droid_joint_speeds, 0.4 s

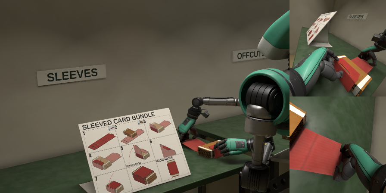R joints 72 4 -56 39 58 -68 -48, 648 -50 6, 4 -33 -94, 33 89 -30, 26, tips 11 18 106, 16 74 108, 6 44 75, -10 40 66, -21 39 60. L joints 11 5 -65 103 -73 -97 140, 412 -8 45, 87 -10 -49, -27 -92 -28, 25, tips 12 -19 124, 15 -75 126, 6 -44 74, -10 -40 66, -21 -39 59. Torso joints 231. Base. Camera -623 1305 634, 75 -63 -20, -65 -76 -4

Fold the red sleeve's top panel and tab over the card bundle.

[-0.11, 0.19, -0.09, 0.40, -0.12, 0.00, 0.00, 0.71, 0.002, 0.002, -0.003, 0.000, 0.003, -0.001, 0.000, 0.000, 0.000, 0.000, 0.000, 0.000, 0.000, 0.000, 0.000, 0.00, 0.00, 0.00, 0.00, 0.00, 0.00, 0.00, 0.90, 0.006, -0.004, 0.002, 0.000, 0.002, -0.002, 0.000, 0.000, 0.000, 0.000, 0.000, 0.000, 0.000, 0.000, 0.000, 0.000, 0.000, 0.000, 0.000]
